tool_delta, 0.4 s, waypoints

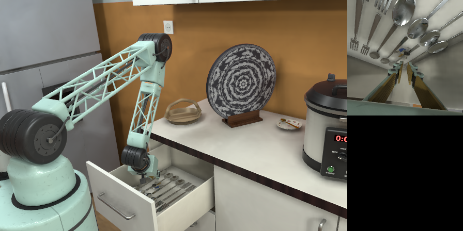R -171 880 1350, 13 73 67, -98 -1 21, 17. Camera 935, -3 38 93, 100 8 0

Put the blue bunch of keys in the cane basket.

R518501519503500501500
